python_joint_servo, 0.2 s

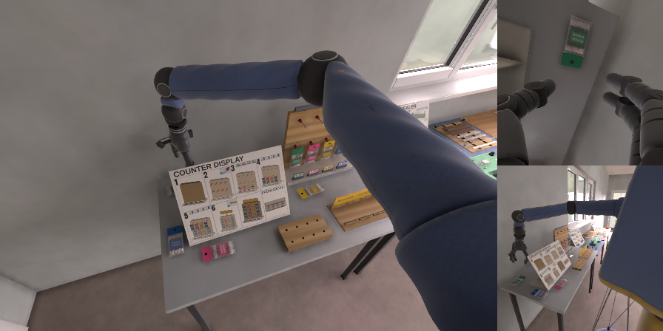R joints 90 2 -99 77 -74 -6 135, 838 207 949, 16 9 -98, 86 47 18, 69, tips 0 -46 177, 15 45 178, -15 45 179. Torso joints 775. Base. Camera 140 -8 1593, 71 -5 -71, -8 -100 0
arm.servo_j([1.563, 0.043, -1.726, 1.339, -1.284, -0.106, 2.360])
arm.gripper.move(0.069)
arm.move_thumb(0.000, -0.046, 0.177)
arm.move_index(0.015, 0.045, 0.178)
arm.move_middle(-0.015, 0.045, 0.179)
torso.move(0.775)
base.move(0.000, 0.000, 0.000)

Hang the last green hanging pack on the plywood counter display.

arm.servo_j([1.527, -0.074, -1.783, 1.137, -1.285, 0.016, 2.404])
arm.move_thumb(0.000, -0.047, 0.177)
torso.move(0.777)
